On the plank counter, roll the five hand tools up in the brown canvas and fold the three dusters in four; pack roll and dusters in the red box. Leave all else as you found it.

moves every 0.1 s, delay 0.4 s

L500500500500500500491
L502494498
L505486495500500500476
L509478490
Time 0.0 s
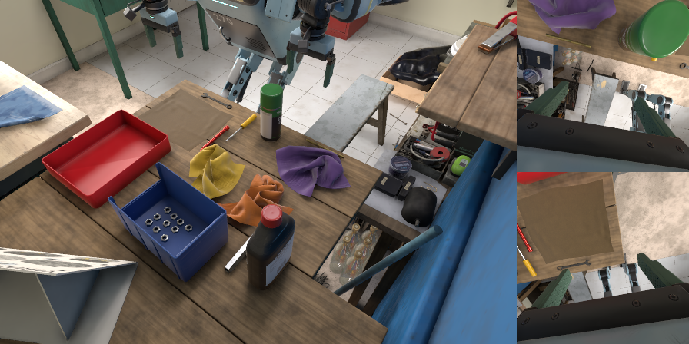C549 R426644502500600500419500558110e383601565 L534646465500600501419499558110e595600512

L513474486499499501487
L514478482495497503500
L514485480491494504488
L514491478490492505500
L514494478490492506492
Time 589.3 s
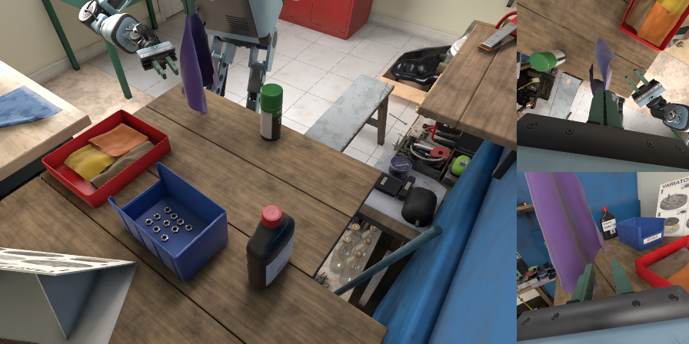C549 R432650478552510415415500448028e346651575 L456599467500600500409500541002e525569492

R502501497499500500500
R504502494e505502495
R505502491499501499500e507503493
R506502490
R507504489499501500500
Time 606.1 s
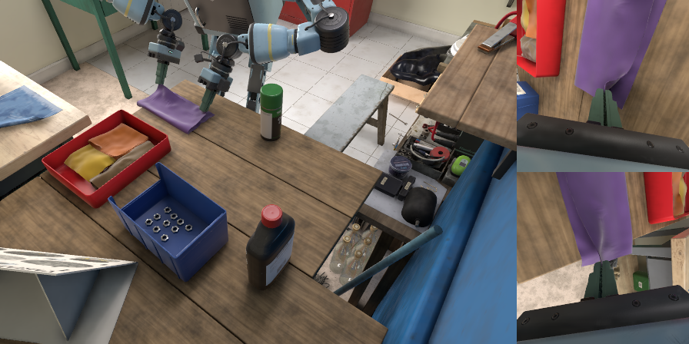C549 R410682514474579444452439437002e360596543 L453682476455579458547561564002e552622491

hold
R500500500
hold
R500500500500500500510 L500500500500500500510
R500499499500500500507 L499499499500500500507
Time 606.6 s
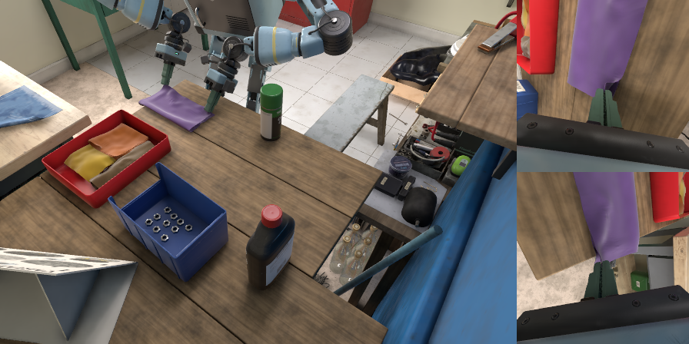C549 R412685517471576442454435439002e365601539 L456685479454576455546564561002e555625493

R499498498500500500511 L498498498500500500504
R498497498 L498497498
R499496499 L500496499
R500495501 L502495501
R501495503 L503495502
R501497503
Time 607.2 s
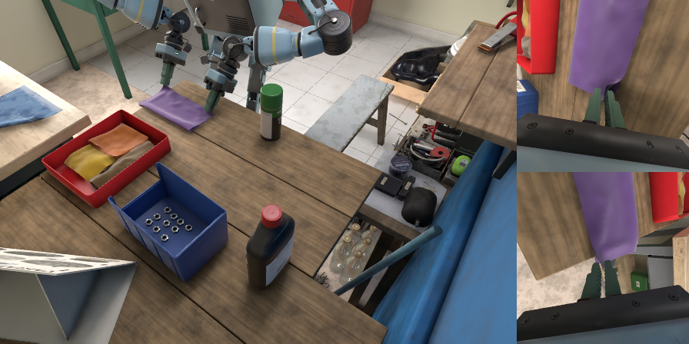C549 R412685517471576442454436439014e364600540 L455685478454576455546564561015e555625492

L500499501
hold
L500500500
hold
R500500500500500500505 L501500500500500500506
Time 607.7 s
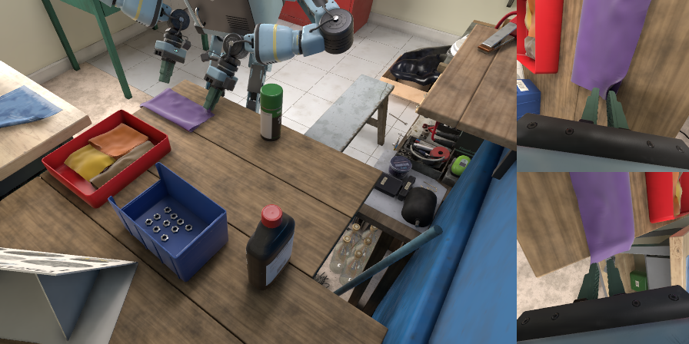C549 R412683518471576442454436439014e364599540 L456683479454576455546564561014e556624493

R500496504 L505499505
R500491510500500500507 L509497511500500500509
R498488510502496500500 L511494512501500500500
R494489505505492500500 L509491510502500499500
R489491501507489500500 L506488505502500498500
R487494498508487500504 L504487502503500498504
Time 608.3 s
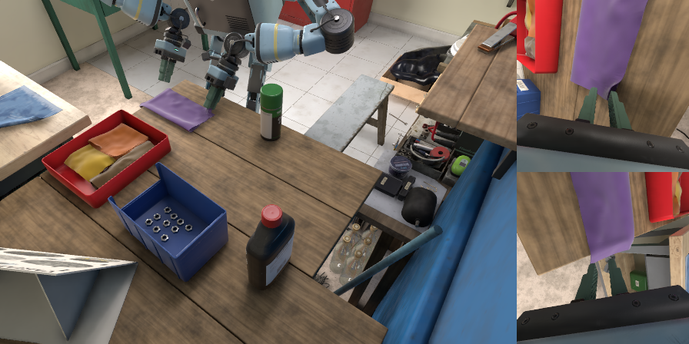C549 R412682519471576442454436439024e364599540 L457682480454576455546564561024e557624493

R487494497508486500500 L503487502503500498500
R488494497508486500500e473490527 L503487502503500498500
R488494497508487500500e472497528 L503487501503500497500e500486497
R487494497508487500504e474498528 L503486501503500497504
R488495497507486500500e476498527 L502486501503500498500
